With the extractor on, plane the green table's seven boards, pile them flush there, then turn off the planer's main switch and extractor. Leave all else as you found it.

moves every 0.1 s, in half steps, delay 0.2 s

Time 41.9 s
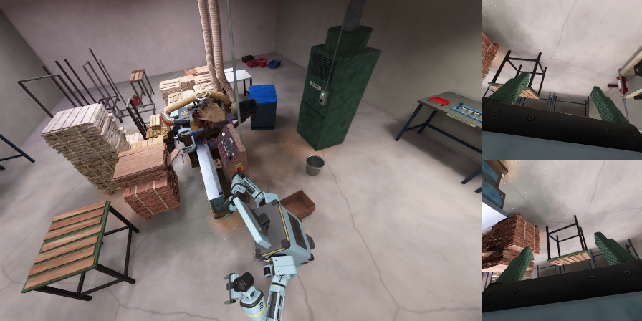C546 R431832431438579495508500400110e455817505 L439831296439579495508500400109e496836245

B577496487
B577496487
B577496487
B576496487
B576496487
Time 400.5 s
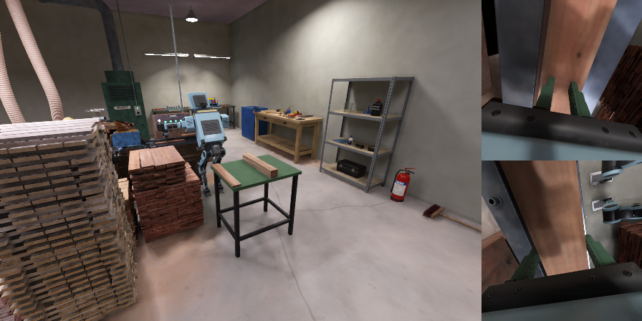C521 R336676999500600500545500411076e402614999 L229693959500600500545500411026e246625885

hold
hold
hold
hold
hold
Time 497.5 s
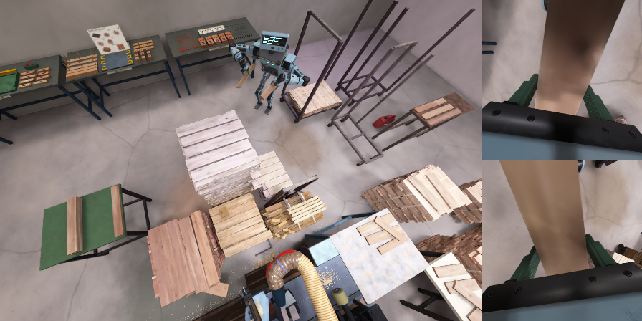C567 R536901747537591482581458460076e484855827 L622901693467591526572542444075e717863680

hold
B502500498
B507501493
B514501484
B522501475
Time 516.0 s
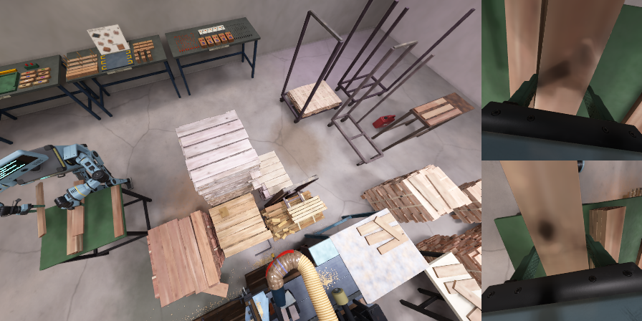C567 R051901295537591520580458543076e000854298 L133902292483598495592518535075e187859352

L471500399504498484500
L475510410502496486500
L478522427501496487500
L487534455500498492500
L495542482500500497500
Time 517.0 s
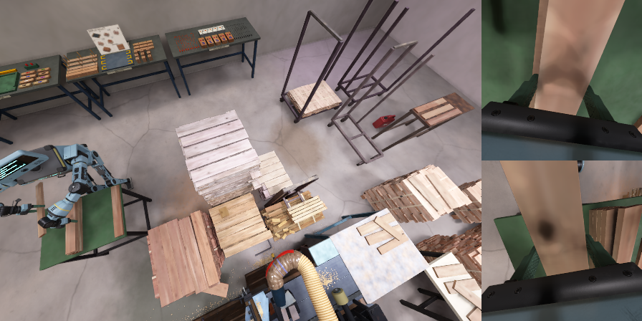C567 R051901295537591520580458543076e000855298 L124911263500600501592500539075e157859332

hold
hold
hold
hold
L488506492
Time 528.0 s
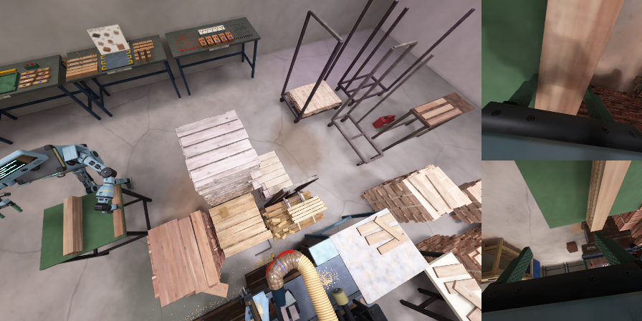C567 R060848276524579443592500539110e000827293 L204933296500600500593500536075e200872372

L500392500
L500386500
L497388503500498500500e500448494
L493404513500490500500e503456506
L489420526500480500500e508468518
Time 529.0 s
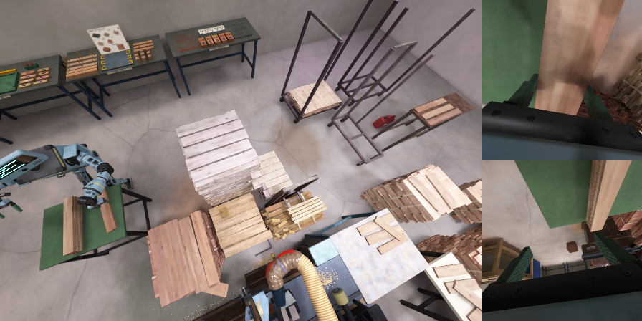C567 R060848276524579444592500539110e000827293 L200893304501600500581500559075e204857380

L482496546501464501500
L482498546501462501500
L480496547500462500500
L480496547500464500500
L482496546500464500500
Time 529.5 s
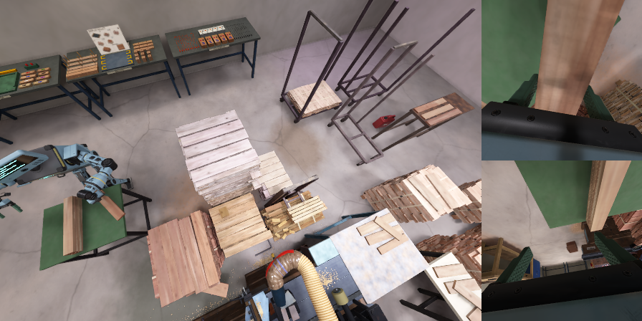C567 R060848276524579443592500539110e000827293 L195893317501600500555500583075e208857391

L482496546501464501500
L480496547501464501500
L480496547500462500500
L482496546500462500500
L482496546501464501500
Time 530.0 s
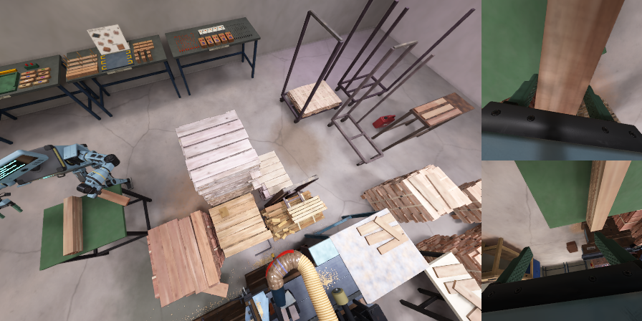C567 R060848276524579443592500539110e000827293 L190892329501600500523500597075e210858402

L482496546501464501500
L482496546500464500500
L480496547500462500500
L482496546500464500500
L482496543500466500500
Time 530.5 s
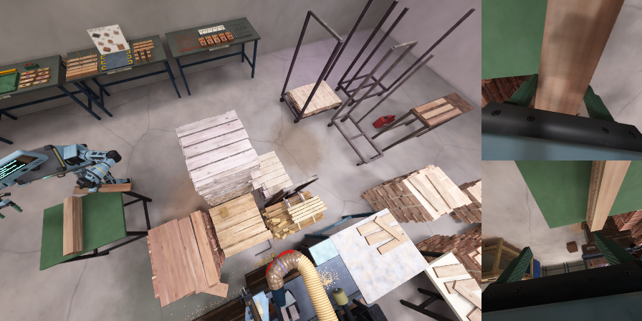C567 R060848276524579443592500539110e000827293 L185892342501600500487500599075e210858412

L486496536500472500500
L488498527500478500500
L493498513
L497498503
L500498500501500501500
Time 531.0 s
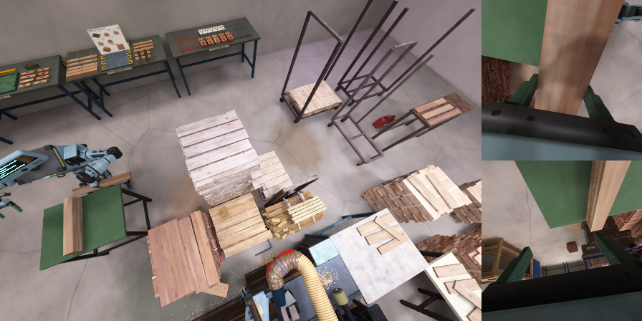C567 R060848276524579443592500539110e000827293 L181891351501600500461501592075e209857420

hold
hold
hold
hold
B498499500
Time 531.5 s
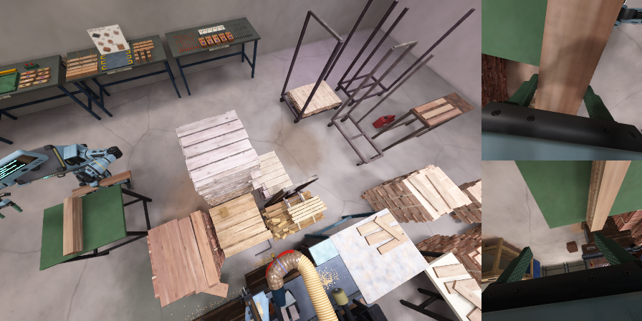C567 R060848276524579443592500539110e000827293 L181891351500600500461500592075e209857419

B494495500
B488490499
B482484499
B476479499
B472475499
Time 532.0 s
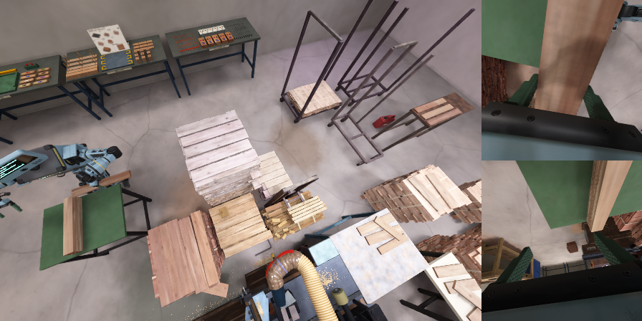C567 R057848278524579443592500539110e000827296 L177891353500600500461500592075e204857422

B467472499
B464469499
B461467499
R499500501 B459465498
B457463498
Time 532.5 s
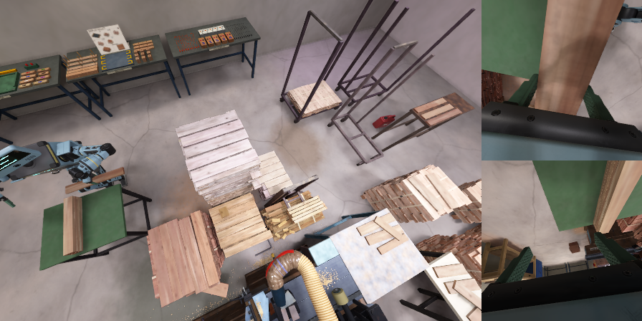C567 R036848288524579443592500538110e000827307 L156891363500600500462500592075e183857432

B457463498
B457463499
B458464499
B461466499
B464469498
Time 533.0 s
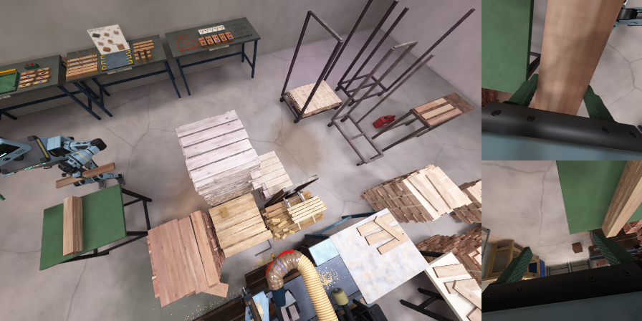C567 R008848302523579443593500538110e000827321 L129891376500600500462500593075e156857445

B468472498
B471476499
B476480499
B482484499
B488489500
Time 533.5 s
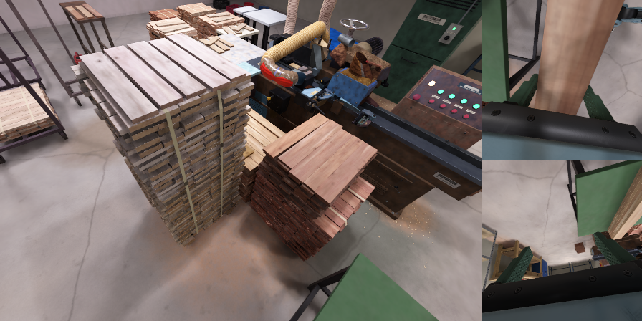C550 R673664052546579541434500575110e683643000 L564707143500600500425500434075e490673148

B493494500
hold
hold
hold
hold
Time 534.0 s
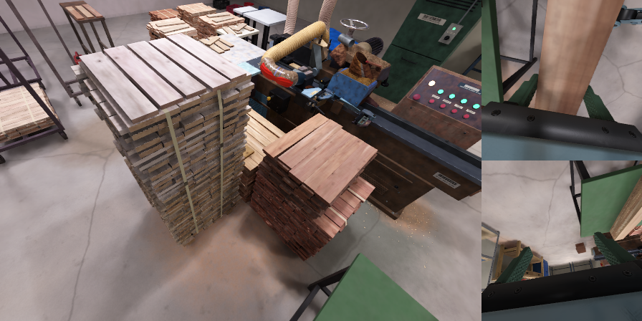C550 R672664046546579541434500575110e683643000 L563707137500600500425500434075e490673143

hold
hold
hold
hold
hold
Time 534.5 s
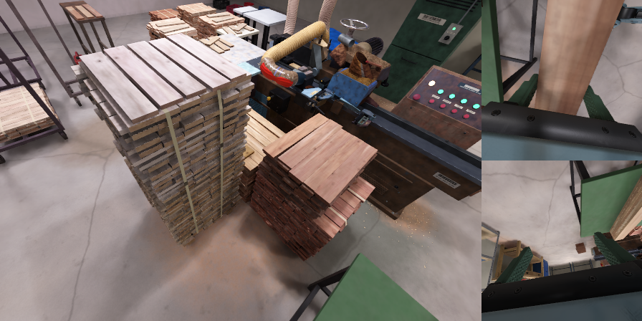C550 R672664046546579541434500575110e683643000 L563707137500600500425500434075e490673143

hold
hold
hold
B502499499
B506495495
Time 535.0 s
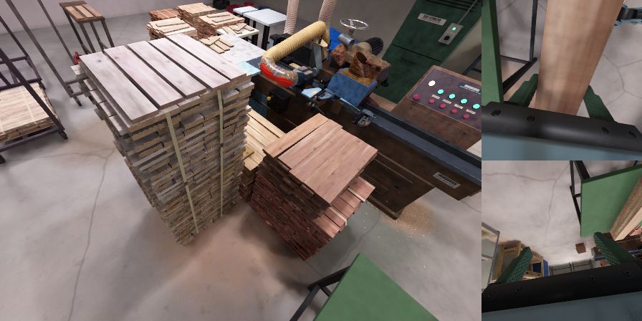C550 R672664046546579541434500575110e683643000 L563707137500600500425500434075e490673143

B511491490
B517486485
B522482481
B527478478
B531474474
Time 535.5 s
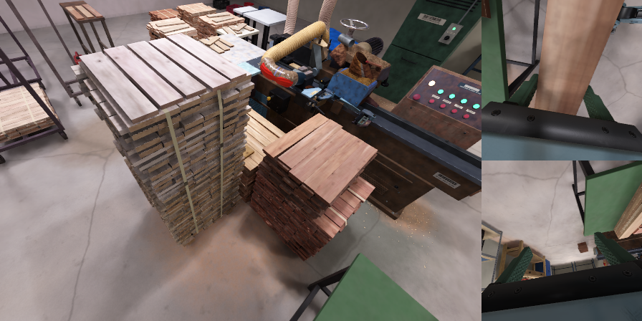C550 R680664042548579539437500578110e690643000 L575707137500600500422500437075e504673146

B535471470
B538468467
B541466465
B543463463
B545461460
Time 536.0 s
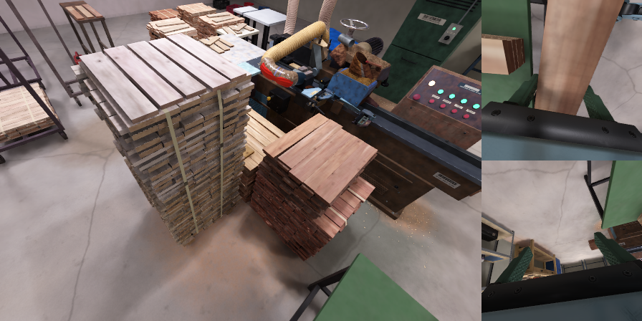C550 R707664028552579534446500584110e708643000 L613707133500600500416500446075e545673150

B546461460
B547460459
B547460460
B546461460
B545462461
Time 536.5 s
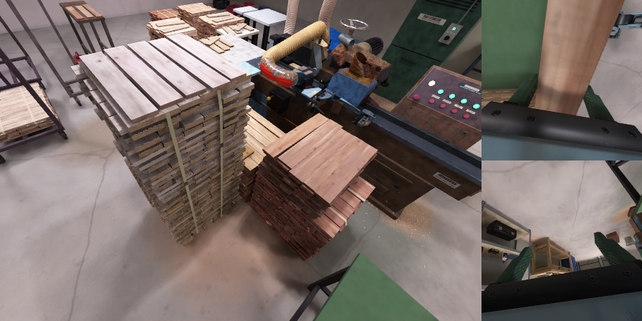C550 R741664003556579525459500591110e729643000 L663707122500600500409500459075e600673148

B543463462
B540465465
B538468468
B534471471
B530475474
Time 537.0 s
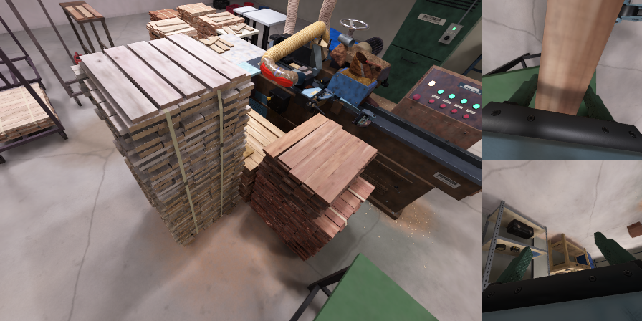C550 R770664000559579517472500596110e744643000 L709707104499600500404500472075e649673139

B526479477
B522483481
B516487486
B511491491
B505495496
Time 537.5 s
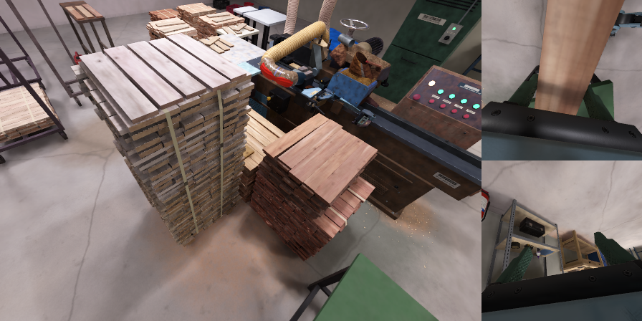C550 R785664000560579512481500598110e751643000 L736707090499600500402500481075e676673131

hold
hold
hold
hold
hold
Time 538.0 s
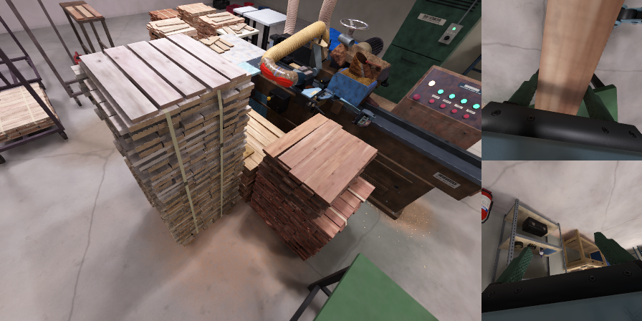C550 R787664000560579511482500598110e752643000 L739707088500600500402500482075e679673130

hold
hold
hold
hold
hold
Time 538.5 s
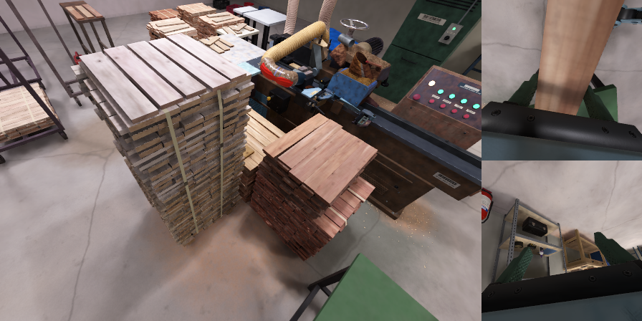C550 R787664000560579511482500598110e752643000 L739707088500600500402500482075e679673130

hold
hold
hold
B502500502
B506499504
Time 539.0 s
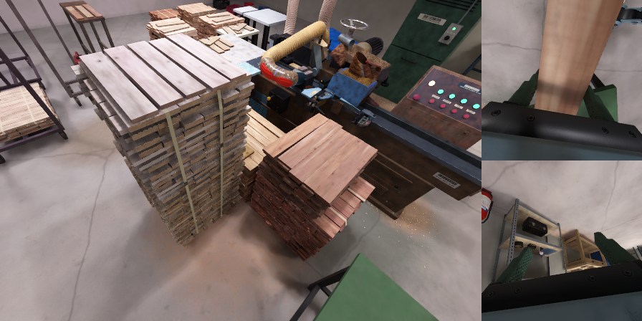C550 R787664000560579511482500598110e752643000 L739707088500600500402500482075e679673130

B510498506
B514498508
B517498510
B520497512
B523497514
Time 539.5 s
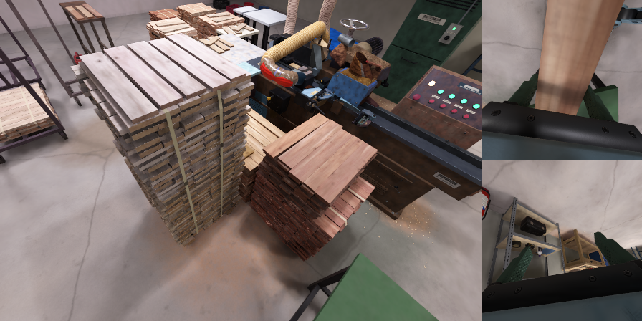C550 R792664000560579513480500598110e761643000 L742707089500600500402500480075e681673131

B527496516
B530496518
B533495520
B536495522
B540495524
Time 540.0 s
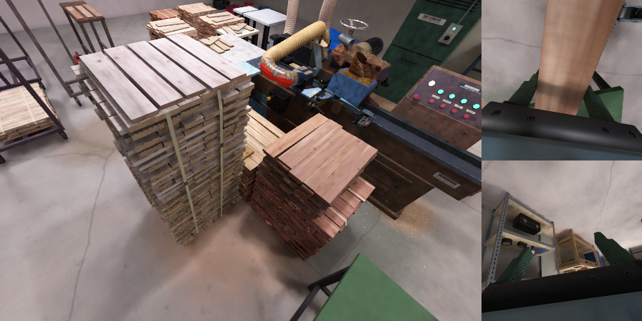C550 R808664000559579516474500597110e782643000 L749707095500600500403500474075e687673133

B543494526
B546494528
B548494529
B551494531
B554493533
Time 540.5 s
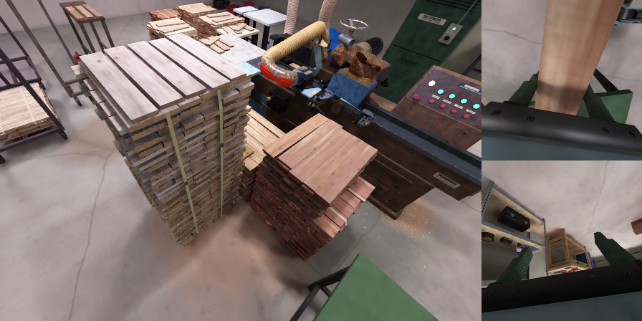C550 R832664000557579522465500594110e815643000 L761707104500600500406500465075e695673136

B556493534
B559492535
B561492537
B563492538
B565493539
